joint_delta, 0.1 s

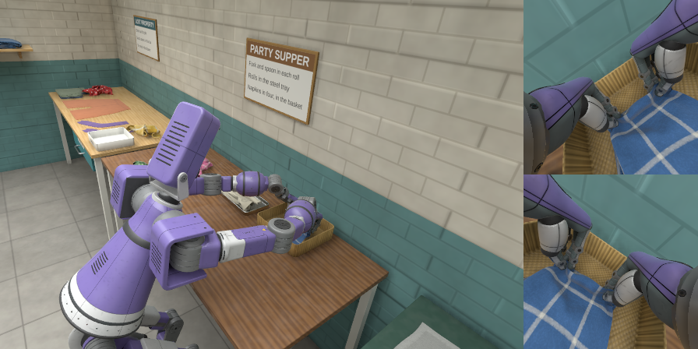R joints 114 14 -90 46 73 -48 31, 742 -64 32, -2 11 -99, 99 14 -1, 0, tips 17 37 124, 23 50 126, 4 48 125, -13 47 122. L joints 107 10 -70 45 54 -55 32, 743 40 32, -1 -11 -99, -99 11 0, 0, tips 15 -36 125, 26 -46 124, 5 -49 125, -12 -44 120. Torso joints 340. Base. Camera -218 -860 937, 56 68 -46, 79 -60 7

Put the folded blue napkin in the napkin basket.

R500500500500499500501501t500519493i497489495m500498498r500502500 L500501500501500500500500t502480492i495508496m500504497r500496500 B500500500
